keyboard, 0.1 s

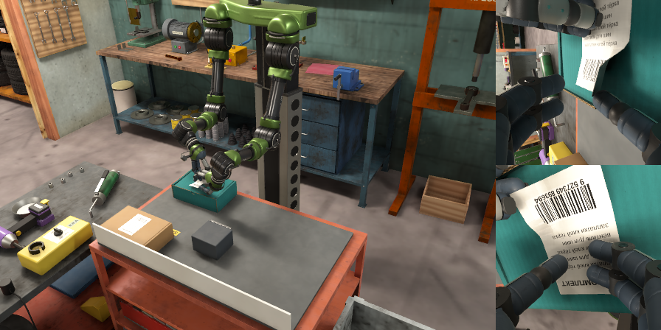R -245 1040 1633, 21 92 -33, -68 38 63, 16, tips 0 -18 146, 12 17 147, -12 14 146. L -255 1021 1554, -63 46 62, 34 89 -32, 24, tips 0 21 146, 12 -20 147, -12 -20 147. Base. Camera 1968, -2 52 86, 100 4 0

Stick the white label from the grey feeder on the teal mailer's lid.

R> z17 middle 0 1 0 L> d1 s2 x6
